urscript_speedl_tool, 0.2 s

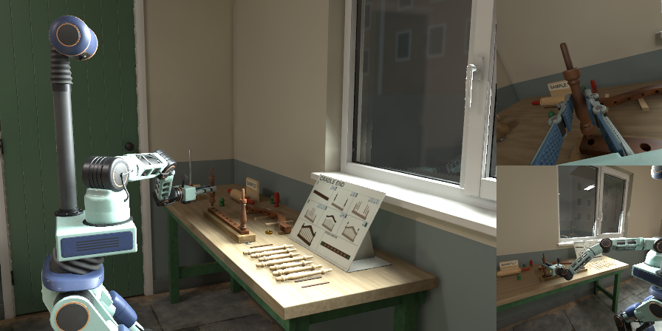R -187 445 2206, 73 0 68, 68 0 -73, 24. Base. Camera 592, 0 15 99, 100 0 0

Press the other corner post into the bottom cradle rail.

speedl(in_tool([-0.005, -0.006, 0.003, 0.00, 0.00, 0.00]), a=5)
rq_move(255)
set_base([0.000, 0.000, 0.00])
